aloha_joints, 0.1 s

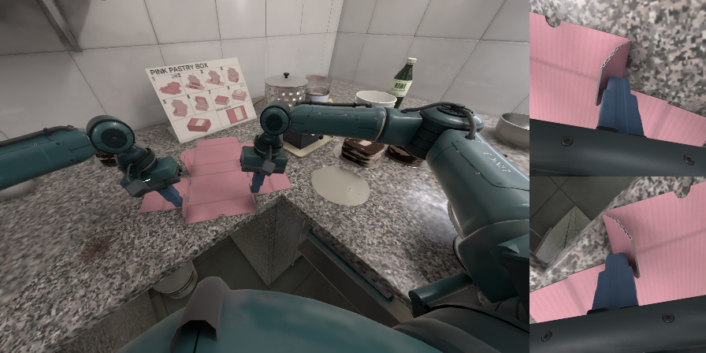R joints 91 38 -91 102 96 -76 66, 457 -88 52, 1 25 -97, 5 97 25, 0. L joints 91 42 -91 101 99 -77 55, 461 120 53, -2 -26 -97, 6 96 -26, 0. Torso joints 358. Base. Head -15 42. Camera 110 -22 413, 72 -19 -67, -26 -97 0
[1.581, 0.731, -1.584, 1.765, 1.728, -1.351, 0.958, 0.00, 1.581, 0.656, -1.583, 1.778, 1.683, -1.333, 1.155, 0.00, 0.358, 0.000, 0.000, 0.000, -0.264, 0.734]

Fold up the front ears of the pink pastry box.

[1.561, 0.663, -1.589, 1.752, 1.698, -1.326, 1.012, 0.00, 1.559, 0.580, -1.589, 1.744, 1.653, -1.311, 1.198, 0.00, 0.358, 0.000, 0.000, 0.000, -0.266, 0.733]
